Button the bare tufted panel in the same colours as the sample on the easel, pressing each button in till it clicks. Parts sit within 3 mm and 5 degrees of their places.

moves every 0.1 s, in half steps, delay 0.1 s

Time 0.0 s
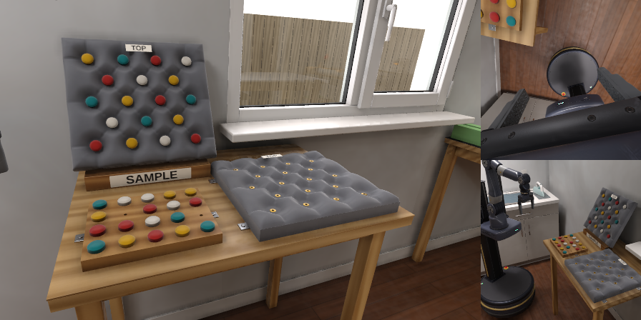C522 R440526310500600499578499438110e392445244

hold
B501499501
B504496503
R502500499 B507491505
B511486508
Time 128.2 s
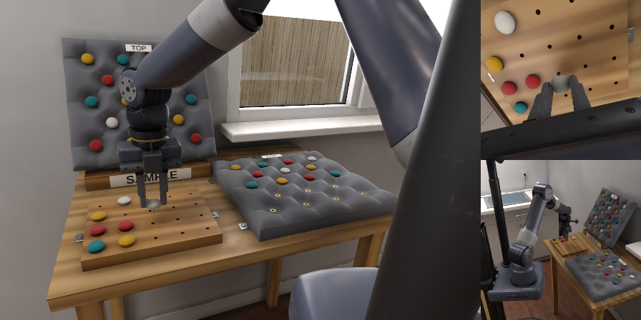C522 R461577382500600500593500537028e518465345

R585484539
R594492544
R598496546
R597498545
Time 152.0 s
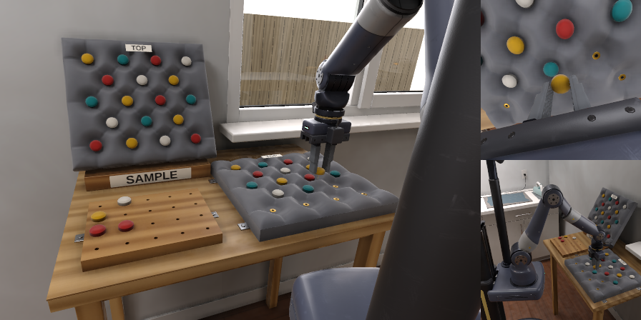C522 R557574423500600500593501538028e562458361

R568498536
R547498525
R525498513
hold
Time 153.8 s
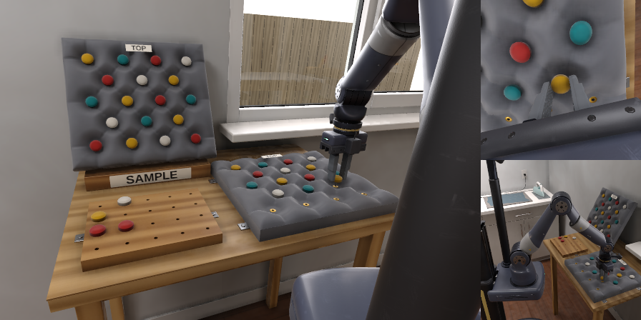C522 R568584430500600500593500538028e567464371

R500506497
hold
hold
R502500499500500500510
R500500500500500500506
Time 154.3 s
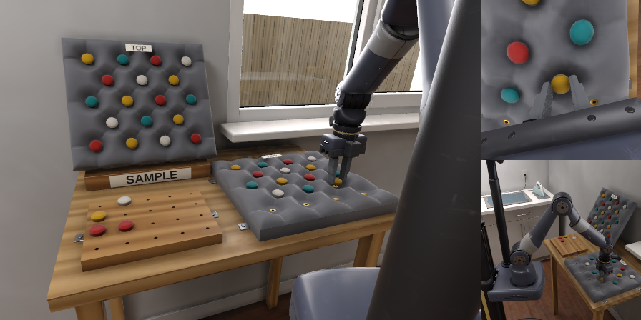C522 R568585430500600500593500538028e567465371

hold
R499500498
R499498498
R499494498
R499492498501500502466
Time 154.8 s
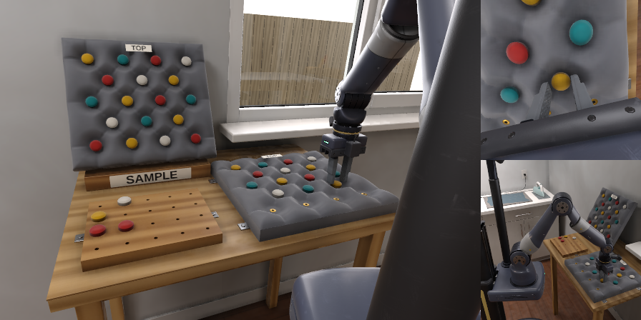C522 R568585430500600500593500538034e567465371

hold
R502498499500500500500
hold
hold
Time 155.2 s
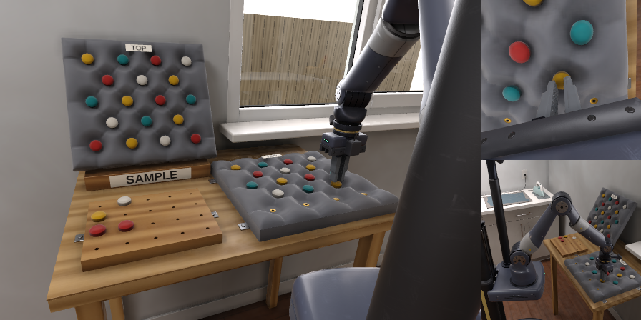C522 R568584430500600500593500538007e567464370

hold
hold
R502506499
R502514499
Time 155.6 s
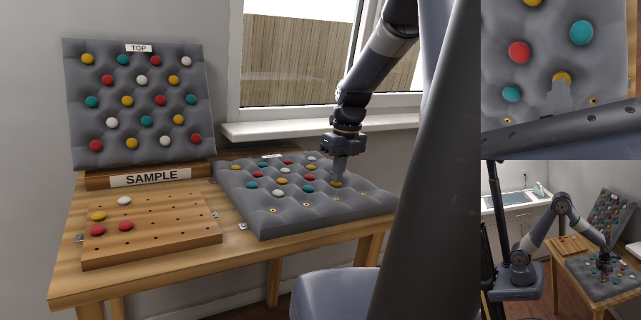C522 R568584430500600500593500538000e567464370

R502514499
R502512499
R502514499
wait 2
R500492497
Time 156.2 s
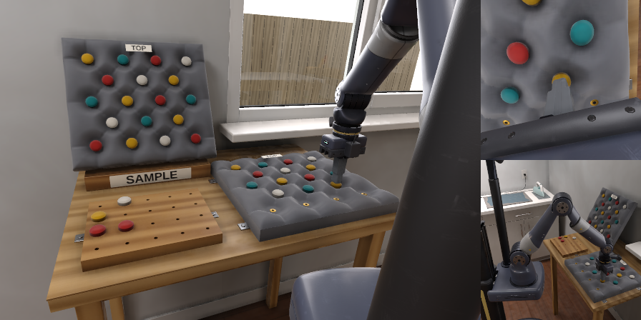C522 R568585430500600500593500538000e567465371

R498474497500500500540
R480466490500500500540
R460472480500500500539
R434482470
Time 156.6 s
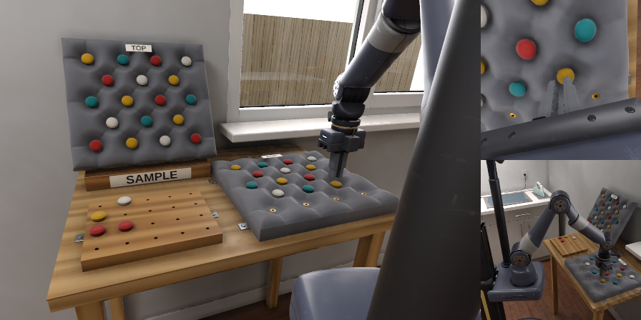C522 R563580428500600500593500538020e565462367

R417490460
R407494457
R406498456
R403500455
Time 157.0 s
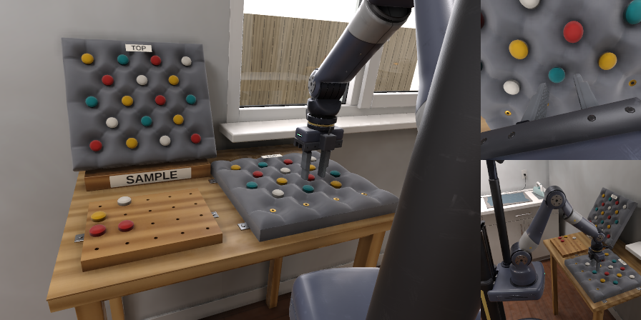C522 R547579420501600500593499538041e558459363

R403500455
R406498456
R406498456
R405500457
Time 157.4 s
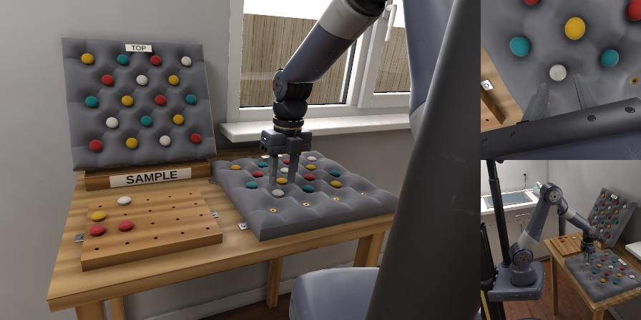C522 R523579410501600500593499538041e546458357

R405500457
R406498456
R405498454
R406498456
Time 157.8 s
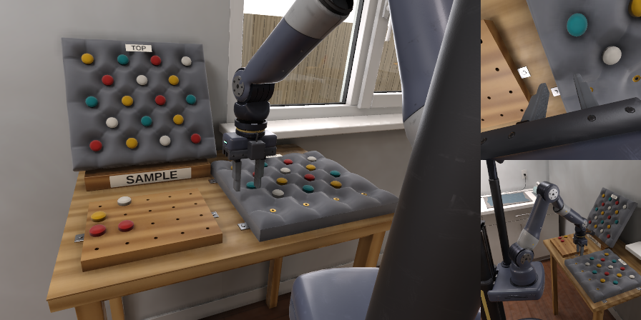C522 R504579401501600500593499538041e539459354

R403500455
R405500457
R407498457
R406498456
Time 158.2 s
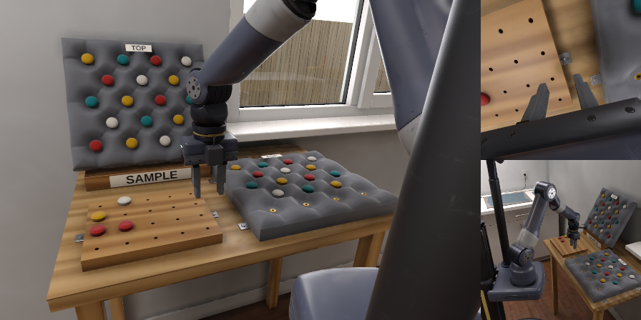C522 R483579392501600500593499538041e529461350

R406498456
R407502457
R407506457
R413510461
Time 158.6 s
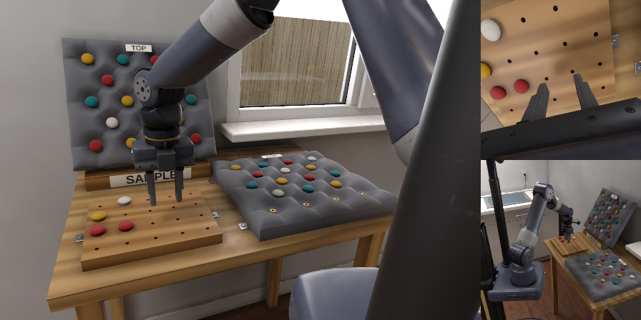C522 R459579382501600501593499538041e515468346

R422514464
R445514474
R465510484
R484504492
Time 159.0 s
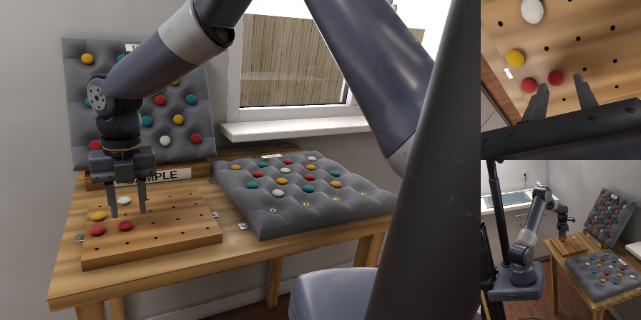C522 R446582376501600501593499538041e507474344

R498502497498500501500
hold
hold
R502498499
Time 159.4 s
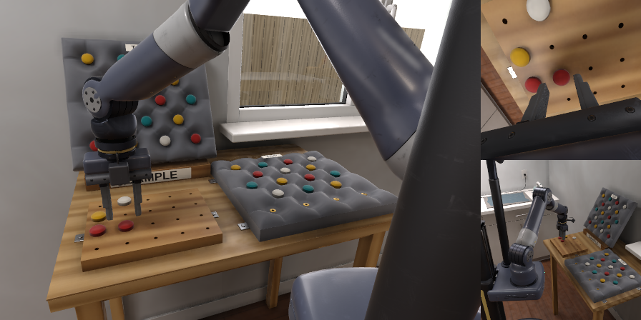C522 R445583376500600500593500538041e506474344

hold
hold
R503498500
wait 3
R504518499
R504534499
R502530499
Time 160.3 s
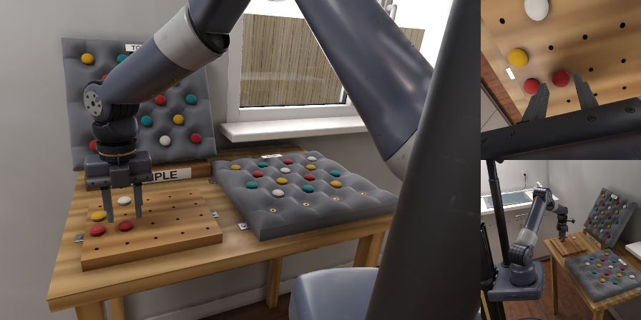C522 R445587376500600500593500538041e505476345

R502518499
R502506499
hold
R502498499501500502480
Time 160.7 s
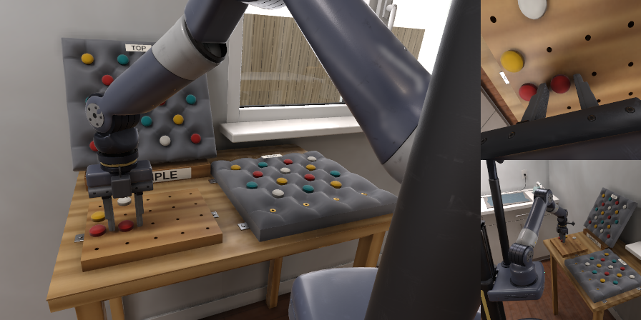C522 R445589375500600500593500538041e504477345

hold
hold
hold
R500496500
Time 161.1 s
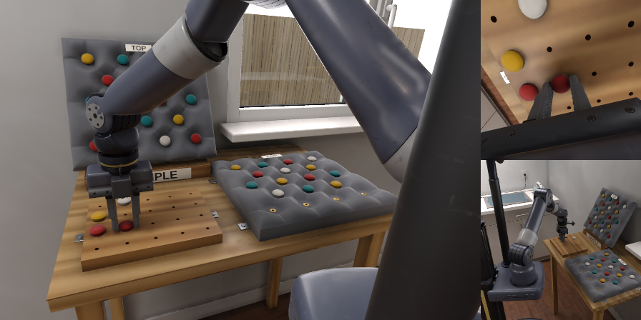C522 R445589375500600500593500538028e504477345

R500486500
R503470500
R503454500
R507446500
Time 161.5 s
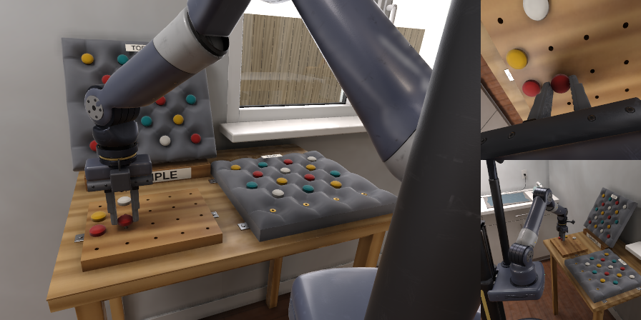C522 R445583376500600500593500538028e506474344

R524448505
R548460511
R575474519
R594486524
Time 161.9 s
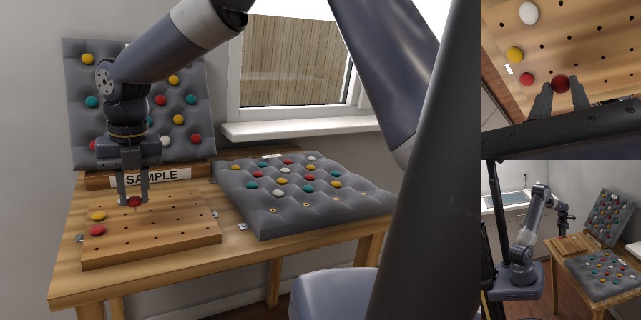C522 R452575377500600500593500538028e512469343

R602492525
R608496526
R609500528
R606500527
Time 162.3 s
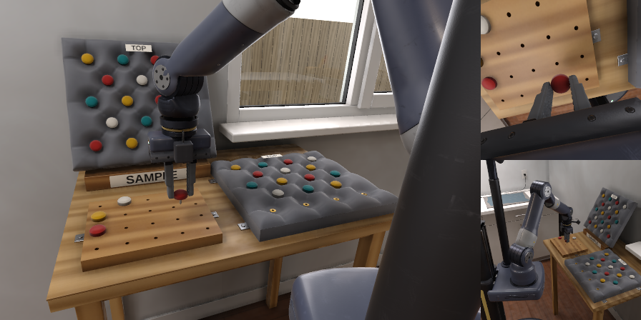C522 R475574383499600500593501538028e525460344

R608498526
R609498528
R609500528
R606500527
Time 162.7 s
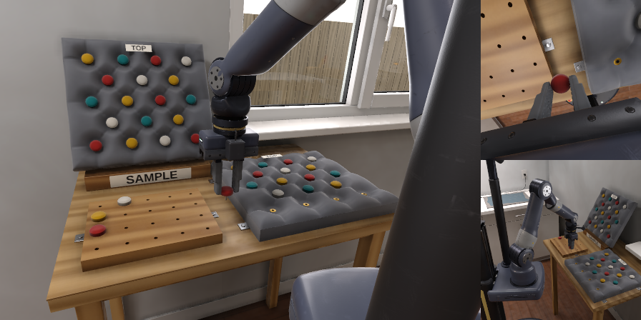C522 R501574390499600500593501538028e540454345

R599498525
R589498521
R565500516
R541500511
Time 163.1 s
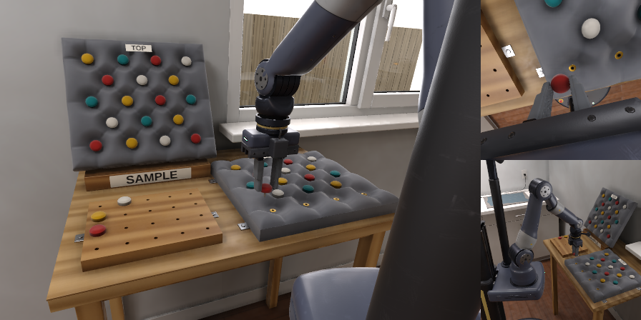C522 R519574394499600500593501538028e548452345

R521500504
hold
hold
R500498500
hold
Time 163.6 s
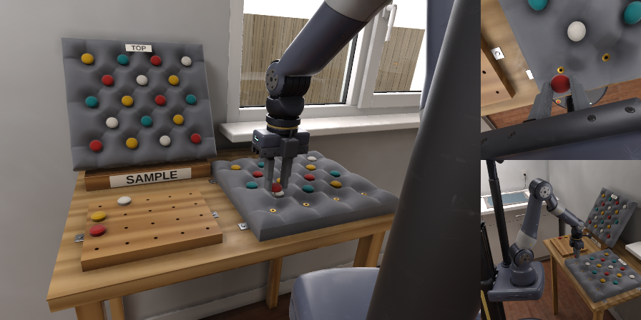C522 R522574395500600500593500538028e549452345

hold
R502522499
R502546499
R501546502
R501534502
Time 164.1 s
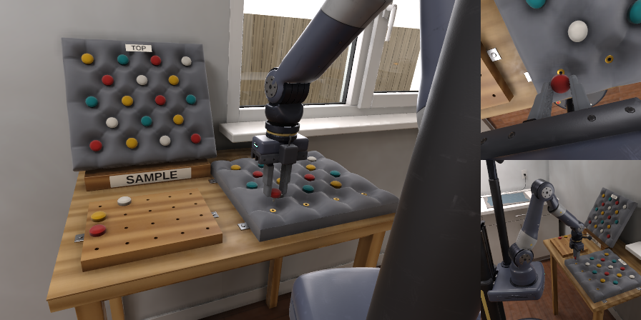C522 R522579395500600500593500538028e547454349

R502522499
R502514499
R502506499
hold
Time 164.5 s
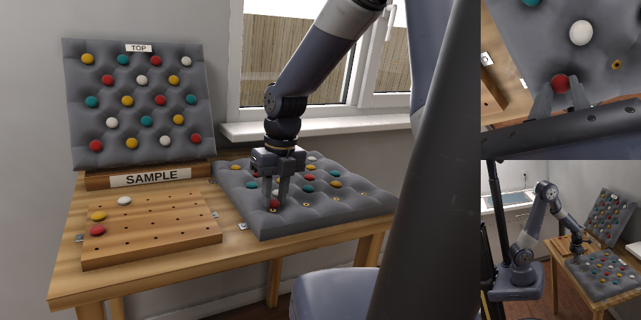C522 R522585395500600500593500538028e545456353

hold
R502500499500500500510
R502500499500500500506
hold
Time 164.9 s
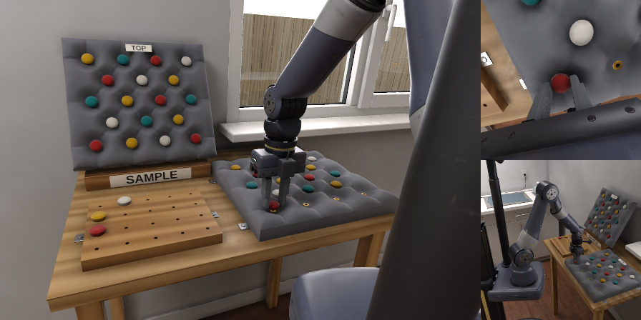C522 R521585395500600500593500538033e545456353

hold
R503496500
R503492500
R502492499500500500466
hold
